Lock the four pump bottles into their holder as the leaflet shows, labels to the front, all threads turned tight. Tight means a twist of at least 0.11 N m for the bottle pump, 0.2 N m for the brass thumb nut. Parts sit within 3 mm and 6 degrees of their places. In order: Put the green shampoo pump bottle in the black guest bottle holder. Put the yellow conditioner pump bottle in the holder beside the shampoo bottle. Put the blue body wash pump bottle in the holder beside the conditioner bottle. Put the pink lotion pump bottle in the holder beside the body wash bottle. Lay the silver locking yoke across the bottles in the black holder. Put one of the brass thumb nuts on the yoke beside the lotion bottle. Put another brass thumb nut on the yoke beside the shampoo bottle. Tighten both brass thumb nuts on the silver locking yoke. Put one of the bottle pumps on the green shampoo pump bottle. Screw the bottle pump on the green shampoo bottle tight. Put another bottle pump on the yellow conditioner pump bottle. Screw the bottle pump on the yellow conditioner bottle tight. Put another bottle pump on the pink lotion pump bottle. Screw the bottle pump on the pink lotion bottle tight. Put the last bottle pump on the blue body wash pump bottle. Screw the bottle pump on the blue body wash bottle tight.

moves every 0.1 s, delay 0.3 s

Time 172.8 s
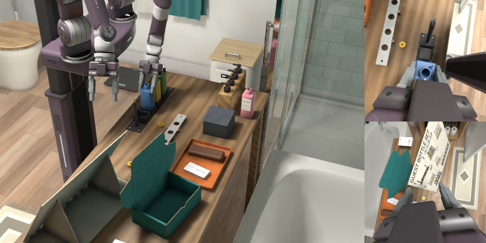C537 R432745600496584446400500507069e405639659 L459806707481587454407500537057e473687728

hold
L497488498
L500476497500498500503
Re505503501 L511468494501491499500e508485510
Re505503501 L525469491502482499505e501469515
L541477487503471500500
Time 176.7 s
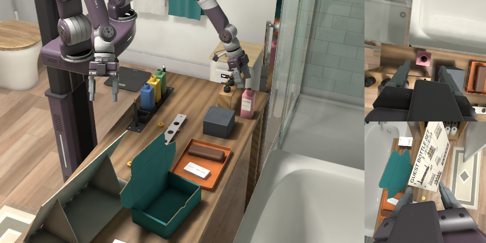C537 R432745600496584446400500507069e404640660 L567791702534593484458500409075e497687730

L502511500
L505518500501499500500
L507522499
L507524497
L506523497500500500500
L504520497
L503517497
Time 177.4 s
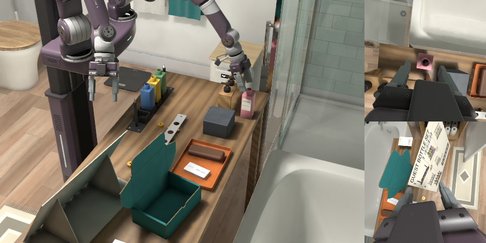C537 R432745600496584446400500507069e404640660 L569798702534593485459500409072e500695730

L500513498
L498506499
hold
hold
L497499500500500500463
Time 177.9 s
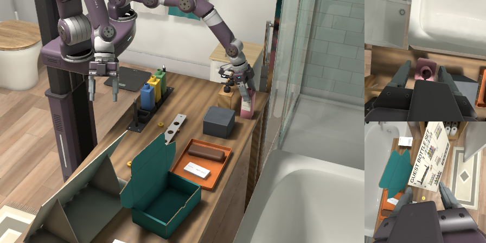C537 R432745600496584446400500507069e404640660 L573808701533593485459500409072e502707729

hold
hold
hold
hold
hold
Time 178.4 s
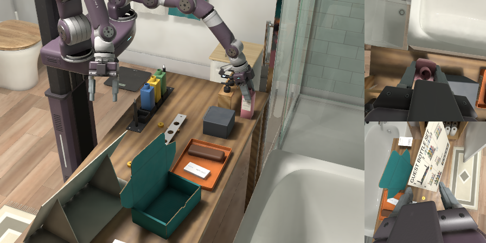C537 R432745600496584446400500507069e404640660 L573808700533593485459500409047e502708729

L496488500
L496474500500501499500
L497457499500505499500
L496449499501509500500
L497443499501512500500
L496442498501513500500
L491443498500513500500
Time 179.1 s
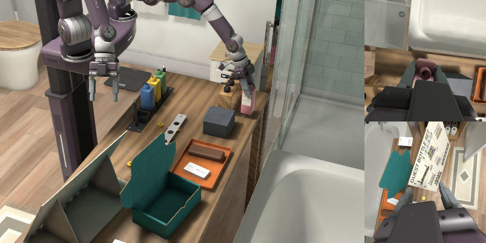C537 R432745600496584446400500507069e404640660 L573799700534593483456500410048e501699730

L484445498500514500500
L472451497500516500500
L460460496501517500500
L450473495501517500500
L443485495501516501500
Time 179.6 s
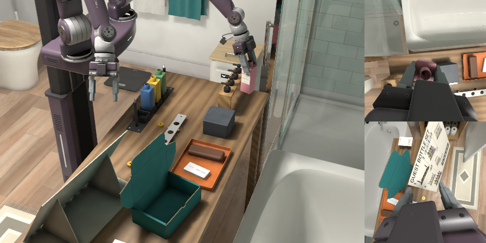C537 R432745600496584446400500507069e404640660 L570770700529593477437500422048e495678734

L440495494500514501500
L439499495500513501500
L439501495501513501500
L439501495501513501500
L439501494501513501500
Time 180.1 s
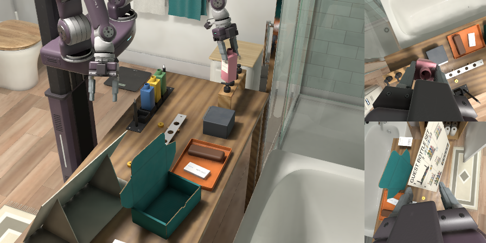C537 R432745600496584446400500507069e404640660 L546758698522593470418501443048e481658736

L439500494500513501500
L439501495500513501500
L439501495501513501500e487493499
L439501495501514501500e487494499
L439501495500514501500e486496500
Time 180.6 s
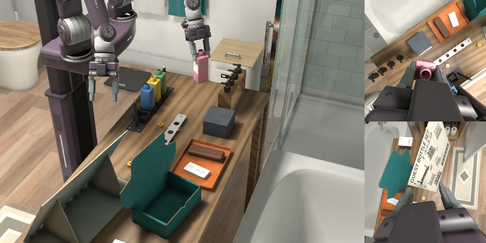C537 R432745600496584446400500507069e404640660 L516758695515593466407501462048e467649736

L439502495500513501500e485497501
L438501494500513501500
L438505495500514501500
L440510495500515501500
L444521496500516501500
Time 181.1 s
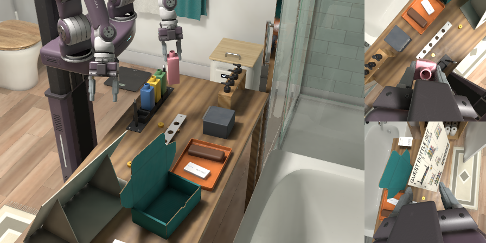C537 R432745600496584446400500507069e404640660 L486758693507593464401501485048e453643736

L452533496500517501500
L465545497500517501500
L478551498500516501500
Re507500498 L488554499500514500500e519548483
Re508499498 L493552500500512500500e520547484
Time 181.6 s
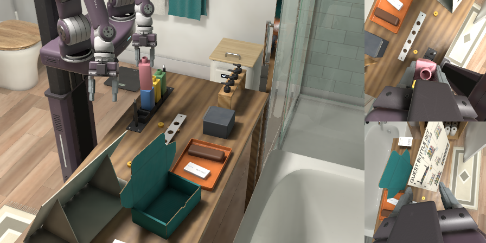C537 R432745600496584446400500507069e404640660 L458766691497593464401501511048e442649736

L497542501500509499500
L497529501500507499500
L497515500
hold
hold
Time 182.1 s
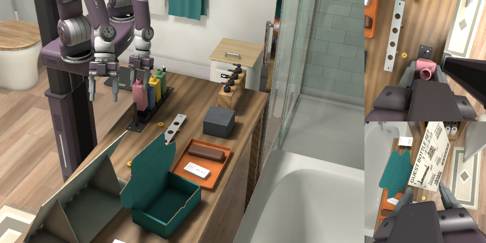C537 R432745600496584446400500507069e404640660 L453792691487593466406500534048e446672728

hold
hold
hold
L498501499
L498502499
hold
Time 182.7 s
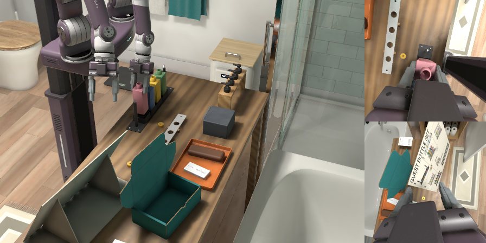C537 R432745600496584446400500507069e404640660 L452795691487593467407500537048e446675727

hold
L498500499
hold
L498505500500501500500
L498512501500502501500
L498518502
L498519501
